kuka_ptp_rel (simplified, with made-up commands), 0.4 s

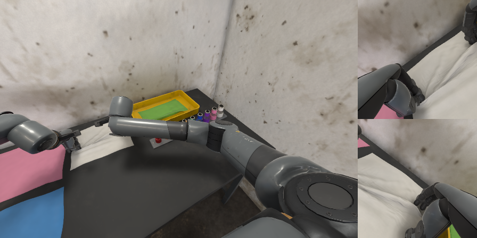R joints 58 24 -59 85 30 -73 62, 660 41 820, 1 3 -100, 99 13 1, 52, tips 17 12 124, 27 81 125, 6 81 124, -16 81 121. L joints 74 74 -83 94 -117 48 -119, 625 235 815, 2 -5 -100, -99 -15 -1, 0, tips 12 -44 119, 23 -42 122, 6 -53 122, -13 -47 121. Torso joints 550. Base. Camera 127 -32 1311, 68 -28 -68, -38 -92 0

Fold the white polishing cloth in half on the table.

R: PTP_REL {A1 -0.34, A2 -0.20, A3 -0.27, A4 -0.48, A5 -0.37, A6 0.58, A7 0.06}
R: GRIP(52.1)
L: PTP_REL {A1 -0.01, A2 -0.05, A3 0.00, A4 -0.08, A5 0.03, A6 -0.01, A7 -0.04}
